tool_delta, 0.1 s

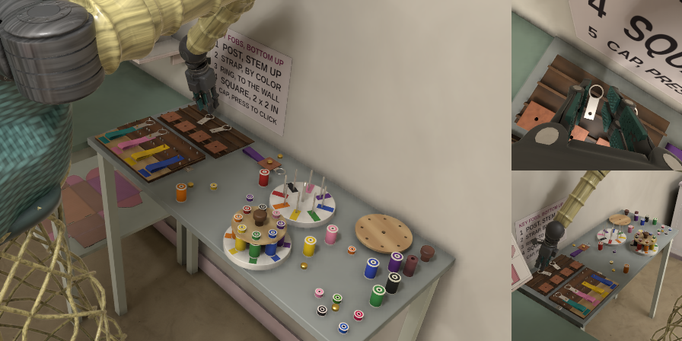R -97 838 1575, 19 94 28, 85 -1 -53, 30. Base. Camera 905, 4 57 82, 100 -7 0

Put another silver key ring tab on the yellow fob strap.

R498500504 B500500500
